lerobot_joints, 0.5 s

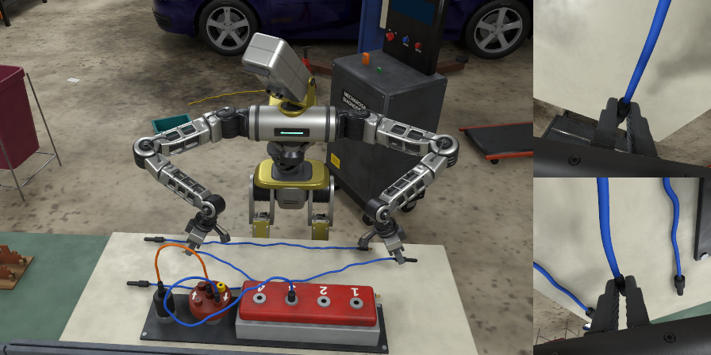R joints 85 58 -107 116 65 -95 -18, 377 -324 78, 1 -44 -90, 98 -15 9, 10. L joints 93 61 -115 115 66 -89 -23, 386 353 82, 3 43 -90, -99 -12 -9, 13. Torso joints 403. Base. Camera 1490 17 1185, -81 -6 -58, -6 100 -2
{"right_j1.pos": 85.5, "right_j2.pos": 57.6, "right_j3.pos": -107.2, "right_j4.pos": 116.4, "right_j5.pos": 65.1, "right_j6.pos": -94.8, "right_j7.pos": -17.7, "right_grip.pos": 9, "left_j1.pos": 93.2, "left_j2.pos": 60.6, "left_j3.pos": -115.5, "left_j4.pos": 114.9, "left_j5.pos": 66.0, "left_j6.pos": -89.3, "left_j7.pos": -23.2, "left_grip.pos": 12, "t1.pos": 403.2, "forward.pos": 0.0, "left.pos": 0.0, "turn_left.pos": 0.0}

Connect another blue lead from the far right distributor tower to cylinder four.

{"right_j1.pos": 95.9, "right_j2.pos": 70.1, "right_j3.pos": -93.2, "right_j4.pos": 125.6, "right_j5.pos": 82.4, "right_j6.pos": -94.9, "right_j7.pos": -6.2, "right_grip.pos": 0, "left_j1.pos": 103.9, "left_j2.pos": 59.0, "left_j3.pos": -102.3, "left_j4.pos": 124.4, "left_j5.pos": 85.9, "left_j6.pos": -91.4, "left_j7.pos": 1.3, "left_grip.pos": 0, "t1.pos": 403.3, "forward.pos": -0.1, "left.pos": 0.0, "turn_left.pos": 0.0}
